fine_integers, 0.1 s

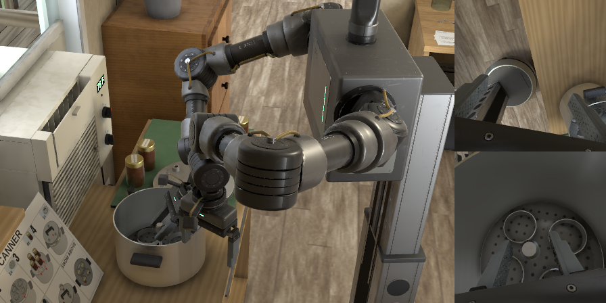R 525 -59 100, 63 14 -77, 21 -98 0, 51. L 400 316 369, 0 0 -100, 77 -64 0, 110. Base. Camera 441 1367 1334, -6 -82 -56, -100 6 2
52495,-5895,10021,-28698,-3057,-10456,5056,39995,31581,36940,-28440,-13333,73,11000,0,0,0

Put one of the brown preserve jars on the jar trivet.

52474,-5914,9994,-28697,-3060,-10468,5040,40001,31576,36938,-28438,-13333,72,11000,-2,-2,-5
